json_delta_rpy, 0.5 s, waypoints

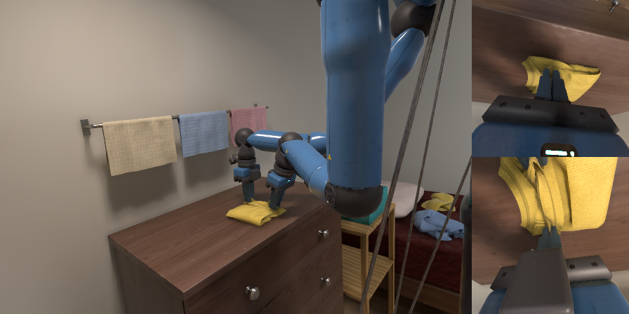R 536 25 231, 3 0 -100, 0 100 0, 4. L 419 26 230, 36 0 -93, 0 100 0, 7. Base. Camera -109 697 558, 71 -69 -18, -71 -70 -10

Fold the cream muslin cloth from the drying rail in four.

{"right": {"position": {"x": -0.5, "y": -9.1, "z": -1.3}, "rotation": {"roll": -0.1, "pitch": 0.0, "yaw": 0.0}, "grip": 0.34}, "left": {"position": {"x": -0.7, "y": -8.7, "z": 0.0}, "rotation": {"roll": -2.6, "pitch": -0.4, "yaw": -0.4}, "grip": 0.34}, "base": {"forward": 0.0, "left": -0.1, "turn_left": 0.0}}
